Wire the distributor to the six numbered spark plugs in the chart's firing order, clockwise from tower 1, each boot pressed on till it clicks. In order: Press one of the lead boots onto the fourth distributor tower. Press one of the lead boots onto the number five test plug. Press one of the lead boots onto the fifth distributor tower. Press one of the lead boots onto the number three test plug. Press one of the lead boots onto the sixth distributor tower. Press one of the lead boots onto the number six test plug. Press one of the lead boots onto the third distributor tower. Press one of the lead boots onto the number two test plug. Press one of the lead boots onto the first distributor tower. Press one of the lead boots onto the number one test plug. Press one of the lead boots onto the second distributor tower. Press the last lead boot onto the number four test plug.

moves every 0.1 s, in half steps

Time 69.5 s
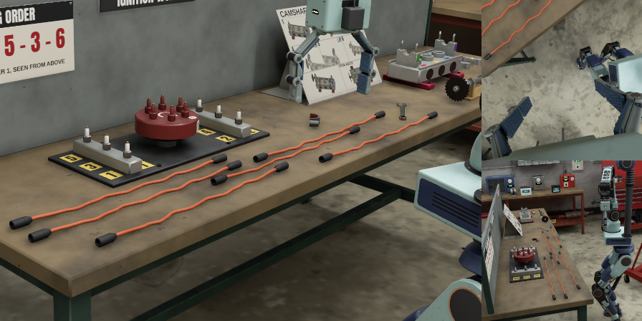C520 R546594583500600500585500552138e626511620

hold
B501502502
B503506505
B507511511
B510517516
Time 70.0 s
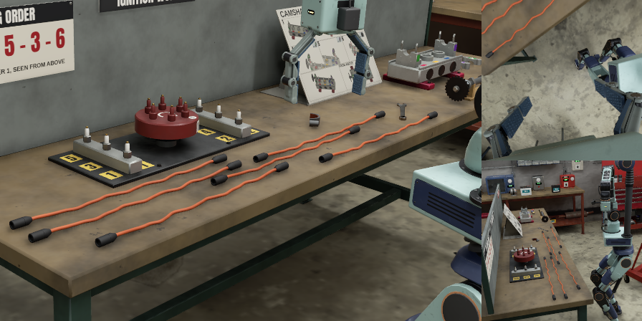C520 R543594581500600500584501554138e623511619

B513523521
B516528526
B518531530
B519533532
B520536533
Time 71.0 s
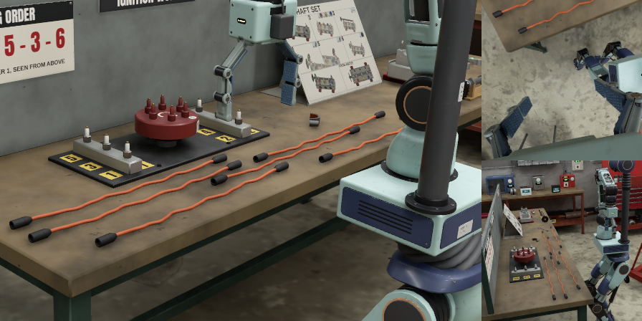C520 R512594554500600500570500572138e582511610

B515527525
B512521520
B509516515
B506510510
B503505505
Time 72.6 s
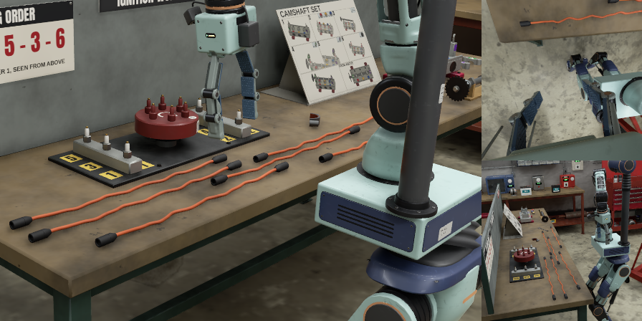C520 R504601565514599502549492587089e568511608

R493536603501472477460
R493538606503470479462
R492538604503470479500
R493536603503470479500
R492536602503470479500e448526552
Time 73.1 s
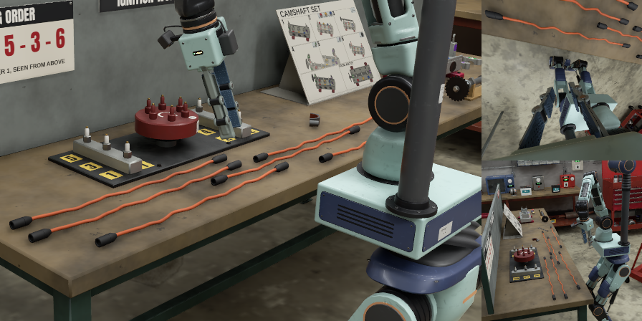C520 R502610593532594509521484597036e556515619

R492538604503470479500
R492538602503470479500
R493536603503470479500
R492536604504470478500
R492538602504470480500
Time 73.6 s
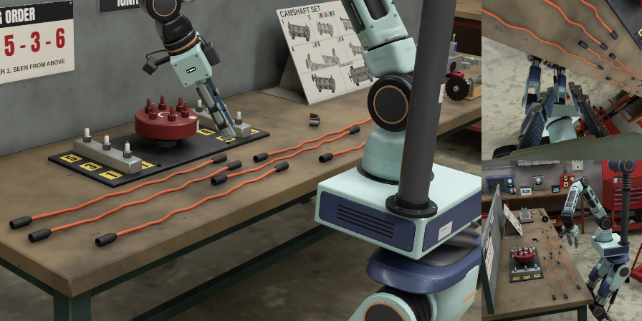C520 R500621621547586521490482598036e543524633

R490538603504470480500
R493536603503470479500
R490538603503470479500e467542541
R490538603503468479500e470544541
R492538602504468480500
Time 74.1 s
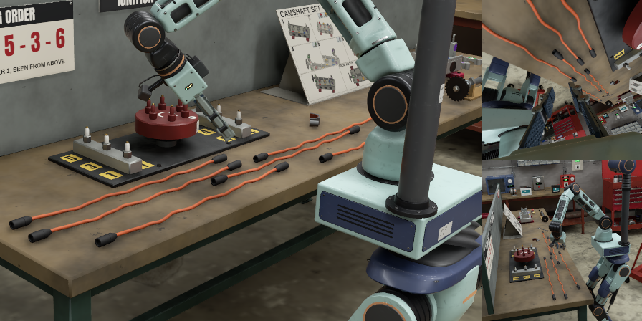C520 R498631650555575536460487591036e533535644

R492538602504470480500
R493538600503470479500
R492540599501470480500
R493542587502470482500
R493544570502474485500
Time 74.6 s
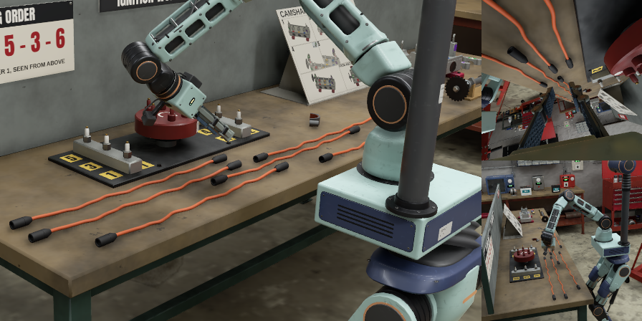C520 R497642676557563552435496576036e527546651

R495544545502480487500e482534516
R496538522502484493500e485528511
R498522507
hold
R500500500500500500500
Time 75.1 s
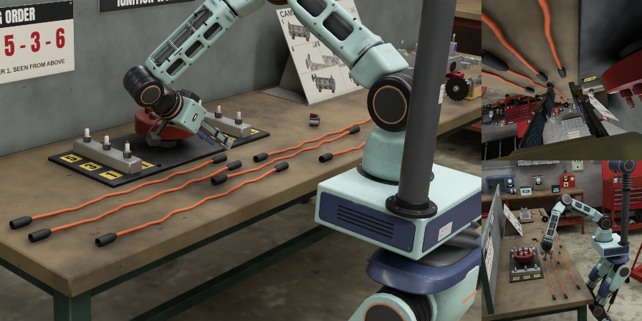C520 R496650683555559559427500568036e524552654

hold
hold
R497510503501498501489
R494522508
R494532511500498500500
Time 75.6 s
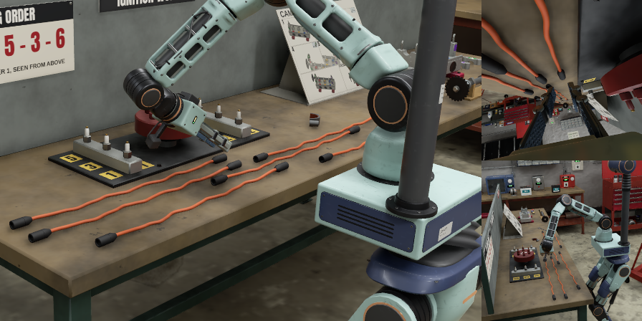C520 R496652684555559560426500568027e523554654

R497534511499498501500
R500530508
R503524506
R500518503
R501510501
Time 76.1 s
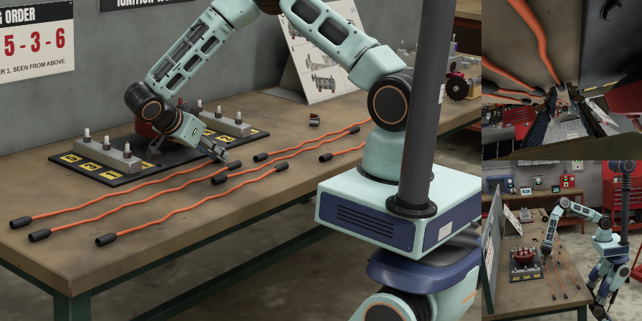C520 R495660686554559560426500567025e521558655

hold
hold
hold
R499500501500500500474
hold
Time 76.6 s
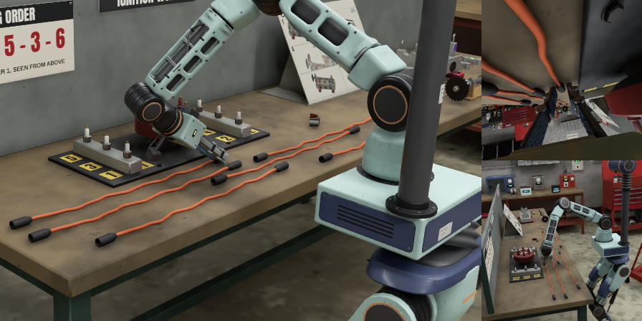C520 R495660686554559560426500567021e521558656

R500502500
hold
hold
hold
hold
hold
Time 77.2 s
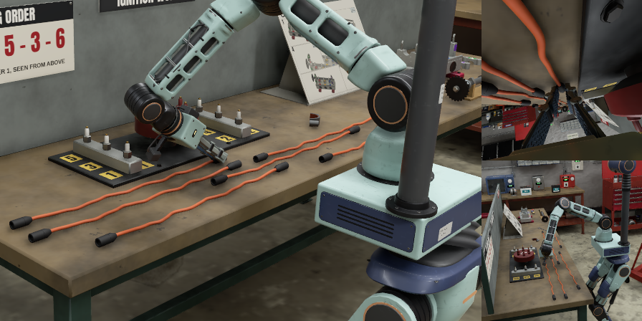C520 R495660686554559560426500567016e521558656

R500486500494500505500
R501470501488500511500
R500454506481500517500e560444519
R494446508476502521500e573440521
R485444516475504523500e571446519
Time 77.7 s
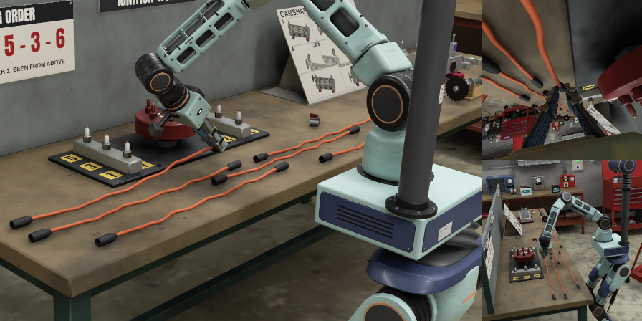C520 R495653687547570553425499567016e533547659

R475448520475504526500e564458518
R469452525475506526500
R467454527475506526500
R466458525475506526500
R463458525473506527500
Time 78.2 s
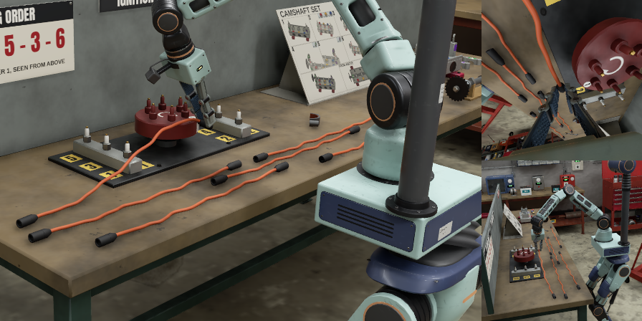C520 R487638693528591530429498571016e548540663

R465458526473508527500
R465458526474508528500
R465460526476506527500
R466462525476508527500e529520533
R468470524476510527500
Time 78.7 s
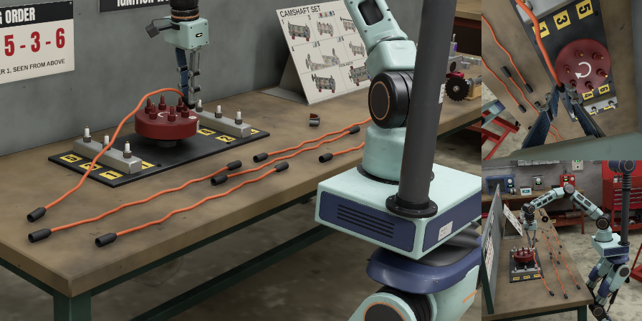C520 R477627700505600506435499576016e557542670

R472476523479514527500
R476484519483518526500
R481492517486522526500
R485498516487524525500
R484498515487524525500
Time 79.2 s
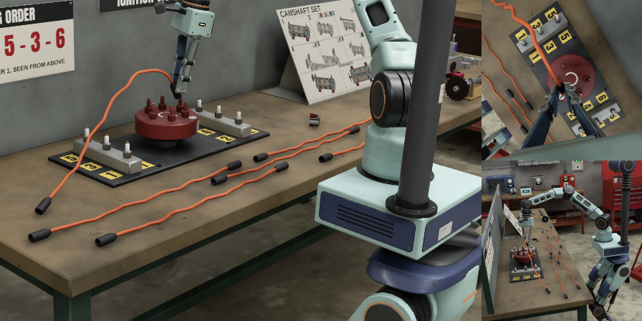C520 R471623706480598491450497586016e565545676

R484496515487524525500
R484498515486526526500
R482498513487528525500
R481500512490528522500
R480502510493530519500
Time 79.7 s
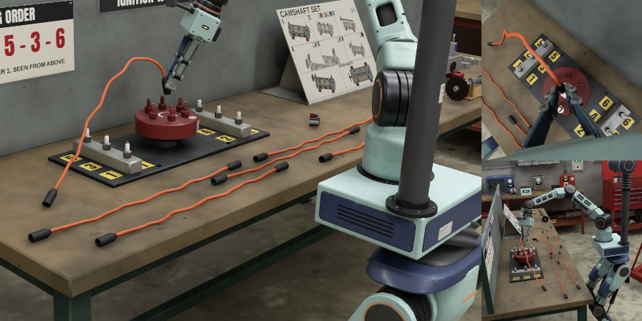C520 R466622709456589489473498596016e575546679

R478502506495530515500
R477502504496534514500e512484489
R477502504499534511500
R477504504501534510500
R476504503501532510500
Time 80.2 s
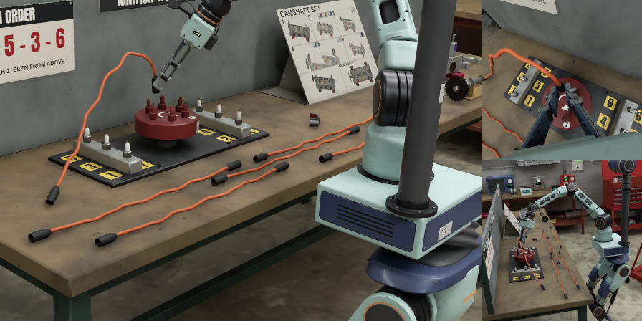C520 R460623711444583503504499600016e576541675

R480504502500526508500
R489502502500518506500
R496500501500510503500
hold
R500500500
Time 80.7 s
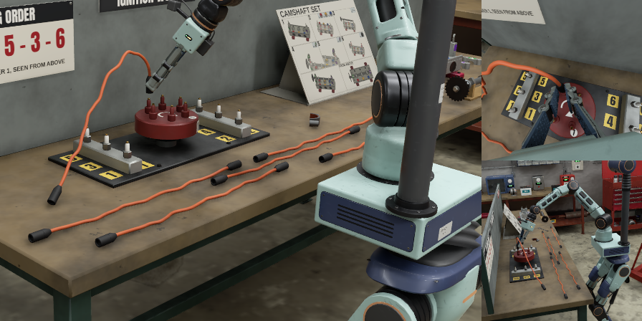C520 R457624711442580511519500598016e574537671

hold
hold
hold
R499506499
R497512500
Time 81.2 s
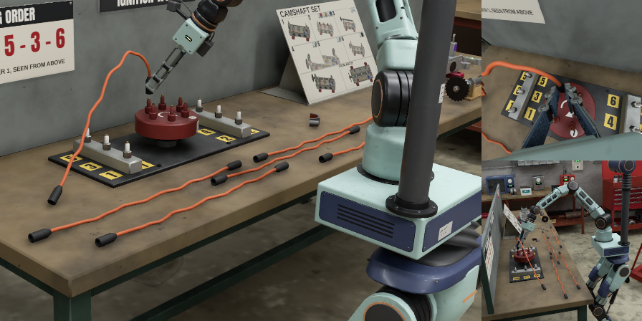C520 R457625711442581511519500598016e573537671

R497518500
R500520500
R500522500
R500520500
R500520500
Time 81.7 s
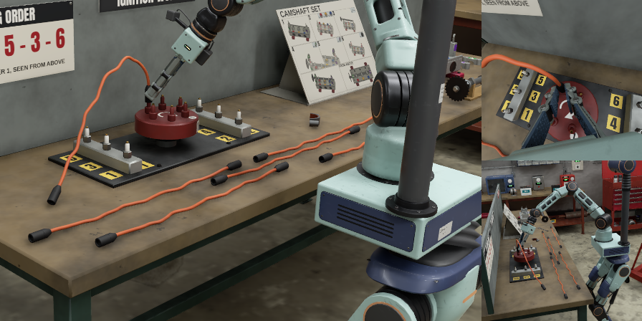C520 R457630711442580511519500598016e572539672

R501520499
R501526499
R500526500
R500528500
R500530500
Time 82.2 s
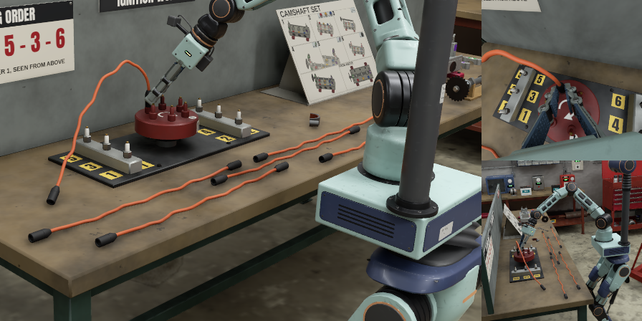C520 R457633712440579512519499598017e572540673

R500524500
hold
hold
hold
R499512499
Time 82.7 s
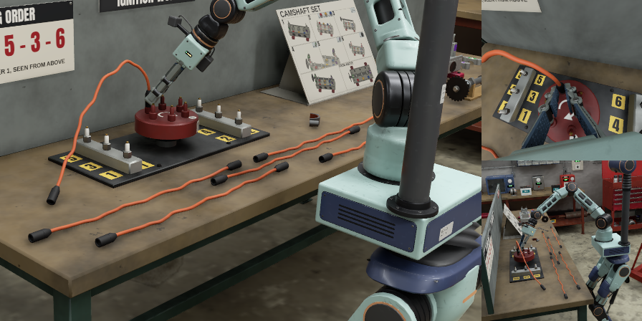C520 R457633712440579512519499598016e572540673

R499502499
R499498499
R500496500
hold
hold
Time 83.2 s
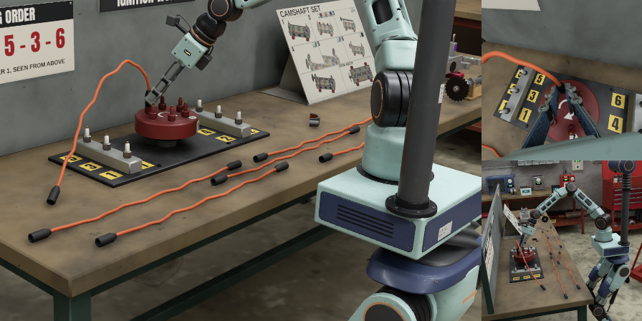C520 R457633712442581511519500598016e571540673

R500496500500500500511
hold
hold
hold
R507496496499502499500
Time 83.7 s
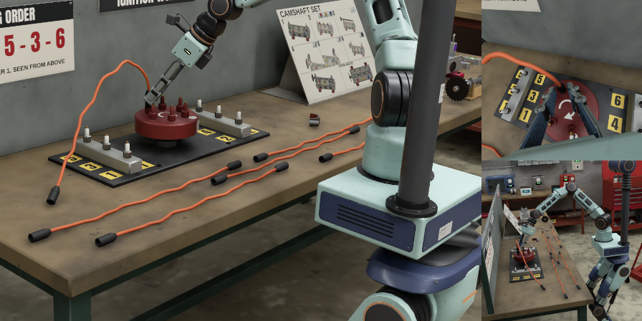C520 R457632712442581511519500598028e571539673

R522486491497504497500
R534476478493508495508
R543472461488514492500
R541476438485520489500
R535482420482524486500e500450438
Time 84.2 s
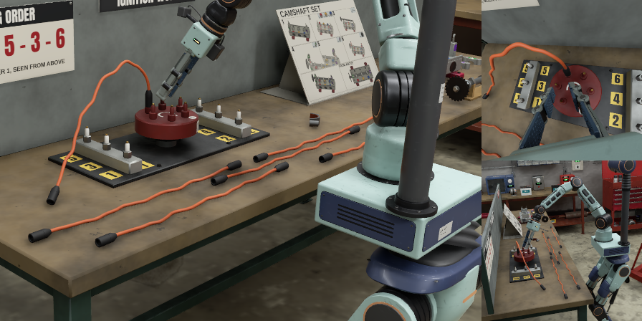C520 R466626701449585511532507595036e575530663

R528488405481524485500
R525492399480526483500
R525494397478528485500
R524494398478526485500
R524494398478526485500
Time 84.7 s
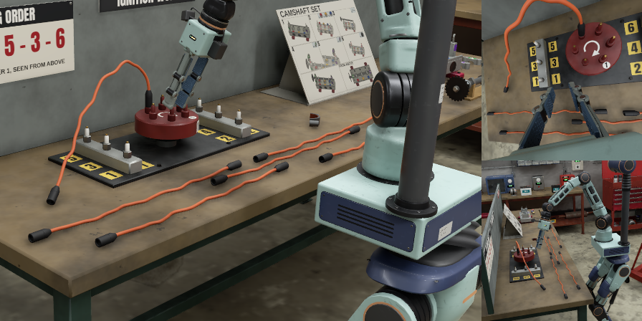C520 R473624673463593504555518581036e573519645

R522494399478528485500
R512498403478528485500
R495502408478526485500
R474506411477526483500e461512511
R453512415477526483500e445524528
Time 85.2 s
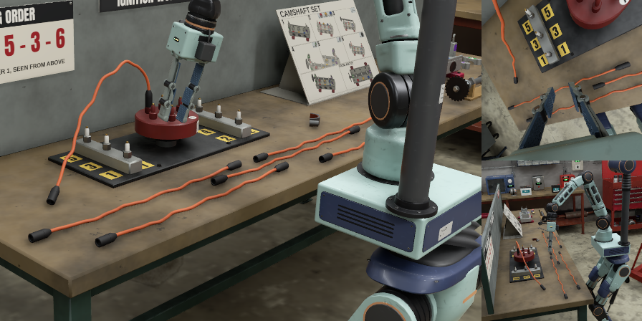C520 R472624648476597493577523560036e567516637

R439518420478526485500e429532532
R433520423479526486500e424536526
R432518424479528486500e421540520
R430518423479528486500e420544516
R430520426479528486500
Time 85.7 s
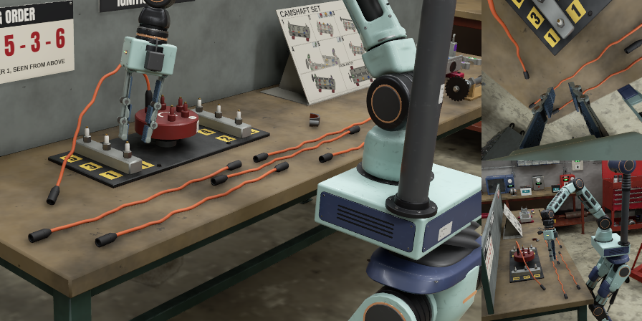C520 R455628629486597480591520536036e546527643

R429520430479526486500
R425524444479526486500
R418528463481528488500
R412532483479528489500
R408536497479528489500
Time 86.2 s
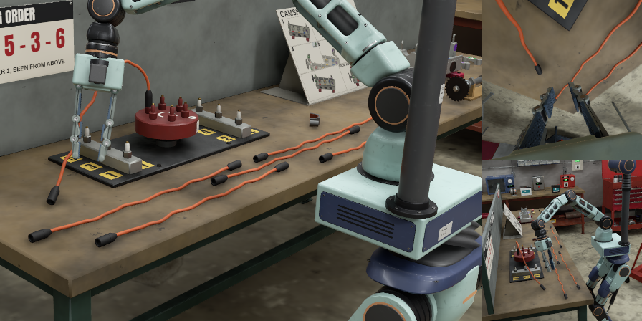C520 R431636616493593463599510506036e524545644

R412540510481526488500
R422544511482524489500
R440546514485520492500
R461542514489516494500
R480528510494510497500
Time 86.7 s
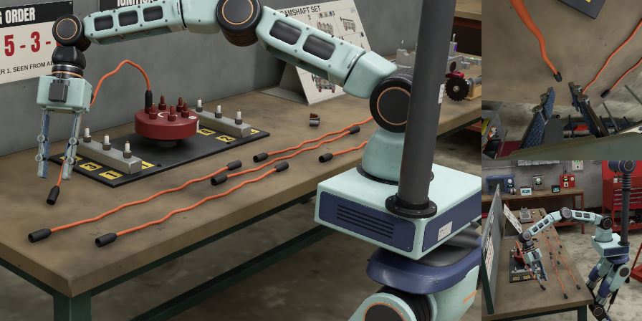C520 R416648619494587452599499487036e506572642

R490510504
R496500501500502503500
hold
hold
hold
hold
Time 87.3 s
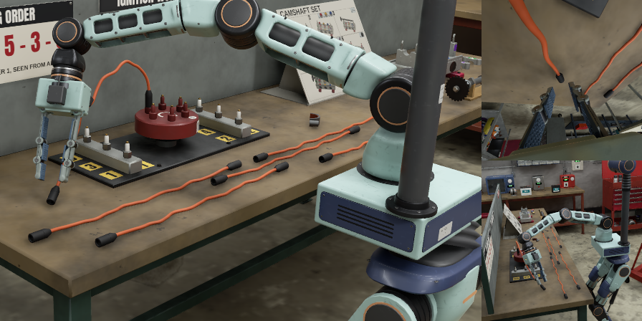C520 R415649619493587451599500486036e506574643

R503514503503500500490
R504530504506500500500
R503540503
R500538500503500500500
R501528499
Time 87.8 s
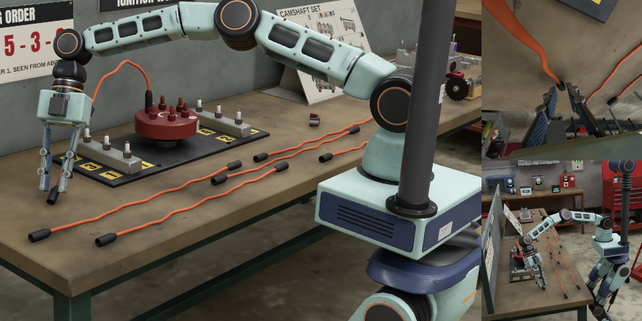C520 R415656620493588454599501486026e506575643

R500516497
R500506500
hold
R500500500500502500474
hold
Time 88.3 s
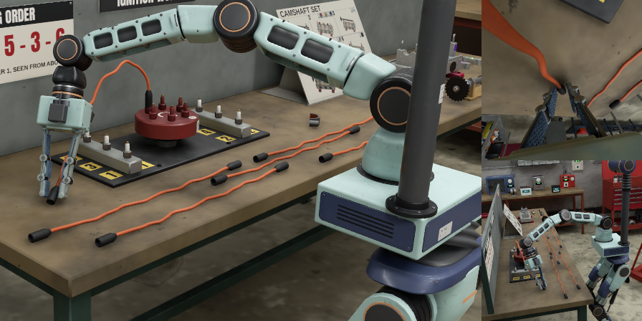C520 R415658620493589454599501485025e505575643

R500500500500500500500
hold
hold
hold
hold
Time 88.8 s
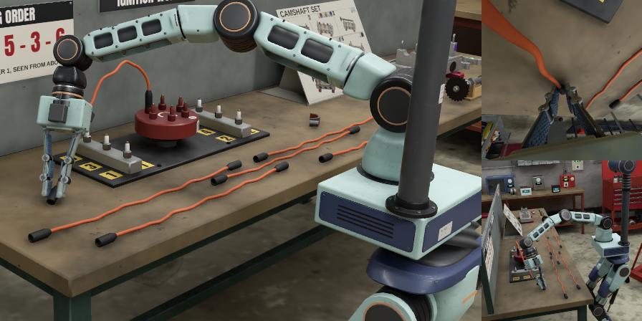C520 R415658620493589454599501485017e505575643

hold
R501482501506498500500
R500462503514496501500
R502448511521496500500
R503446521527494500500e505460476
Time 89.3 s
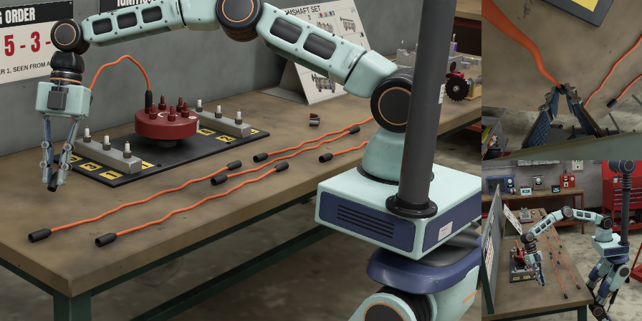C520 R416650621494593465599502488016e506569640

R505454541530492500500
R507464556533492500500
R509474567535492500500
R508478571537492499500
R507478574537492499500
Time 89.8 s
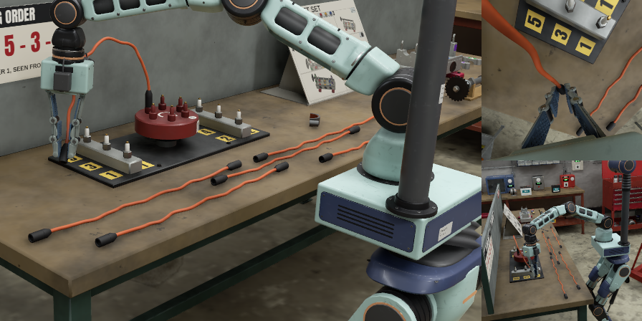C520 R418641638495600495600505497016e508561634

R508478571535490500500
R510478574537490502500
R509480573537492502500
R509482570535492500500
R509482573537492499500
